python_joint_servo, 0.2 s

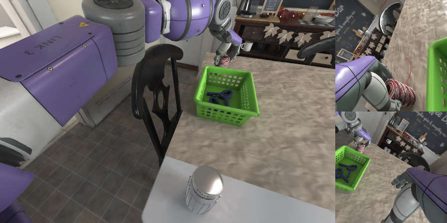R joints 143 40 -56 120 -102 112 -109, 521 -117 211, 0 0 -100, 100 0 0, 96, tips 15 -12 123, 21 106 124, 4 106 125, -13 107 122. L joints 144 18 -102 41 99 -46 -17, 838 141 65, 22 16 -96, -81 58 -9, 42, tips 15 -17 124, 23 -74 125, 6 -74 125, -10 -40 59. Torso joints 110. Camera 251 43 312, 61 38 -70, 52 -85 0
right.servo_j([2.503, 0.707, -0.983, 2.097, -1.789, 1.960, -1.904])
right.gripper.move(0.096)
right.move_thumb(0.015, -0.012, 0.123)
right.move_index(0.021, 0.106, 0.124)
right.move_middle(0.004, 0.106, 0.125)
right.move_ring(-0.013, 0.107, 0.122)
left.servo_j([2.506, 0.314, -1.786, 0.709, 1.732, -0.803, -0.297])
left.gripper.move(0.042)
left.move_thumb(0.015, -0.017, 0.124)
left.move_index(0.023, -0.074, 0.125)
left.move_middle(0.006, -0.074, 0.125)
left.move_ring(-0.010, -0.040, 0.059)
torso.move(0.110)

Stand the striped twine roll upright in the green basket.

left.servo_j([2.514, 0.318, -1.780, 0.713, 1.733, -0.810, -0.297])
left.gripper.move(0.028)
left.move_thumb(0.016, -0.036, 0.121)
left.move_index(0.023, -0.064, 0.124)
left.move_middle(0.006, -0.065, 0.123)
left.move_ring(-0.010, -0.041, 0.057)
